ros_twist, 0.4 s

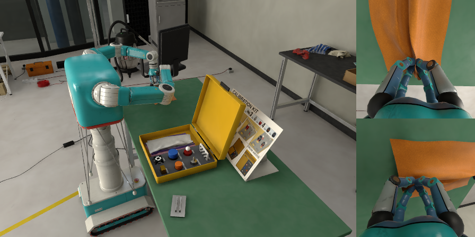R 472 67 43, 2 23 -97, 76 63 16, 4, tips 0 -11 121, 5 0 119, 0 6 119, -7 0 120. L 482 241 43, -2 -22 -97, -75 -65 16, 3, tips 0 7 124, 8 0 125, 0 -9 124, -8 0 124. Base. Camera -149 -1463 952, 36 75 -56, 90 -44 -1

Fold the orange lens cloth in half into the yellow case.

right_twist: {linear: {x: -0.002, y: 0.001, z: 0.031}, angular: {x: -0.02, y: 0.01, z: 0.00}}
right_gripper: {position: 0.000}
right_thumb: {thumb_x: 0.000, thumb_y: 0.000, thumb_z: 0.000}
right_index: {index_x: 0.000, index_y: 0.000, index_z: 0.000}
right_middle: {middle_x: 0.000, middle_y: 0.000, middle_z: 0.000}
right_ring: {ring_x: 0.000, ring_y: 0.000, ring_z: 0.000}
left_twist: {linear: {x: -0.004, y: 0.000, z: 0.032}, angular: {x: 0.02, y: 0.00, z: 0.00}}
left_gripper: {position: 0.000}
left_thumb: {thumb_x: 0.000, thumb_y: 0.000, thumb_z: 0.000}
left_index: {index_x: 0.000, index_y: 0.000, index_z: 0.000}
left_middle: {middle_x: 0.000, middle_y: 0.000, middle_z: 0.000}
left_ring: {ring_x: 0.000, ring_y: 0.000, ring_z: 0.000}
cmd_vel: {linear: {x: 0.000, y: 0.000}, angular: {z: 0.000}}
